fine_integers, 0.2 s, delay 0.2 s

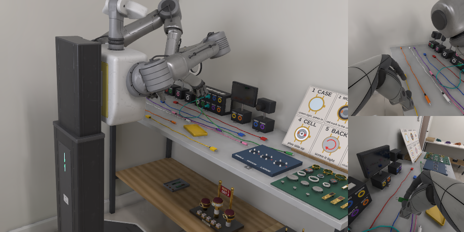R 597 51 134, 46 5 -89, 11 -99 0, 0, tips 18 41 122, 19 61 123, 7 49 67, -11 46 60. L 346 78 146, 58 0 -81, 0 -100 0, 17, tips 16 -27 122, 18 -74 123, 7 -47 80, -11 -44 71. Base. Camera -719 -1323 655, 61 73 -32, 78 -62 6
59662,5077,13398,-30217,-1738,-7449,0,1817,4141,12203,1947,6115,12289,716,4886,6727,-1076,4640,6024,34601,7837,14561,29893,17,9614,1663,1587,-2734,12214,1759,-7364,12332,702,-4670,7975,-1085,-4362,7098,0,0,0

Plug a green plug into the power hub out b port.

59338,5082,13547,-30640,142,-7365,45,2066,6386,11056,2386,3957,10989,714,4888,6718,-1075,4692,5970,34605,7822,14554,29903,5,9618,1650,1627,-2674,12221,1757,-7363,12327,701,-4686,7946,-1083,-4362,7106,0,1,2
